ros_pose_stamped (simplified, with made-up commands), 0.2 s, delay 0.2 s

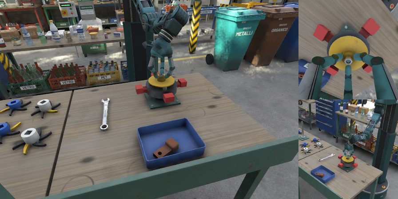R 576 186 136, 0 0 -100, -45 89 0, 33, tips 0 -25 152, 22 13 152, -21 12 152. Base. Camera 1281 189 478, -82 -8 -57, -7 100 -3
pose: {position: {x: 0.5758, y: 0.1860, z: 0.1364}, orientation: {x: -0.232, y: 0.973, z: -0.001, w: 0.000}}
gripper: {position: 0.0329}
thumb: {thumb_x: 0.0000, thumb_y: -0.0254, thumb_z: 0.1524}
index: {index_x: 0.0218, index_y: 0.0126, index_z: 0.1519}
middle: {middle_x: -0.0205, middle_y: 0.0118, middle_z: 0.1517}
base: {forward: 0.0000, left: 0.0000, turn_left: 0.000}

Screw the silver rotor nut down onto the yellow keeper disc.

pose: {position: {x: 0.5724, y: 0.1890, z: 0.1372}, orientation: {x: -0.232, y: 0.973, z: -0.001, w: 0.000}}
gripper: {position: 0.0399}
thumb: {thumb_x: 0.0000, thumb_y: -0.0285, thumb_z: 0.1523}
index: {index_x: 0.0243, index_y: 0.0144, index_z: 0.1521}
middle: {middle_x: -0.0249, middle_y: 0.0138, middle_z: 0.1526}
base: {forward: 0.0003, left: 0.0000, turn_left: 0.000}
